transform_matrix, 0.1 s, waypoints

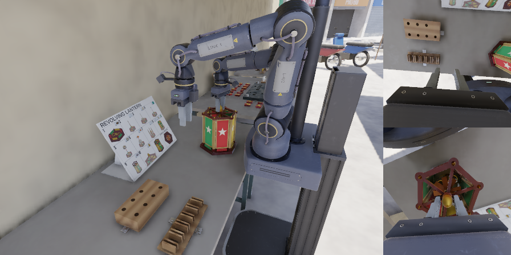R 346 -55 1051, 0 0 -100, 26 97 0, 33. L 342 349 1146, 0 0 -100, -1 -100 0, 35. Base. Camera 8 988 1460, 40 -81 -43, -90 -43 -2
right matrix: -0.967 0.256 0.002 0.346 0.256 0.967 0.002 -0.055 -0.002 0.003 -1.000 1.051; gripper: 0.033
left matrix: 1.000 -0.005 0.000 0.342 -0.005 -1.000 0.001 0.349 0.000 -0.001 -1.000 1.146; gripper: 0.035
base: 0.000 0.000 0.000

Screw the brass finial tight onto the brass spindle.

right matrix: -0.972 0.234 0.002 0.347 0.234 0.972 0.001 -0.055 -0.001 0.001 -1.000 1.051
left matrix: 1.000 -0.005 0.000 0.342 -0.005 -1.000 0.002 0.349 0.000 -0.002 -1.000 1.147
base: 0.001 0.000 0.001
